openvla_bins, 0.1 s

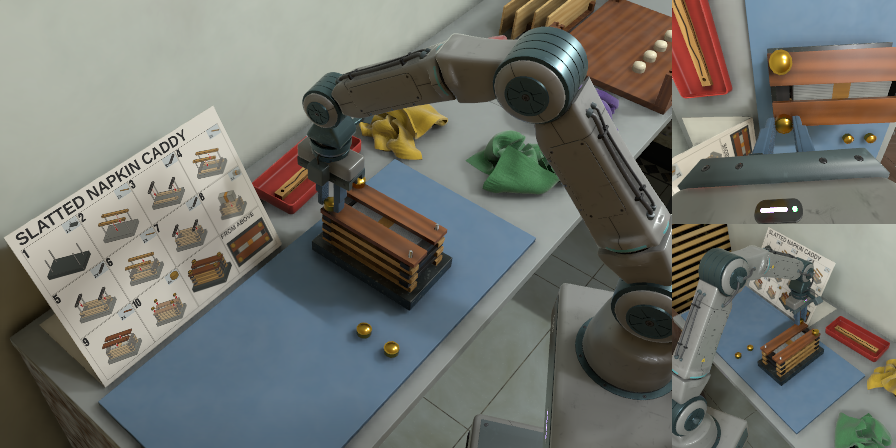R -9 -42 1336, 0 68 73, 80 44 -41, 24. Base. Camera 1091, 0 -68 -73

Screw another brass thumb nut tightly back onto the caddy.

128 128 128 129 152 153 1 128 128 128
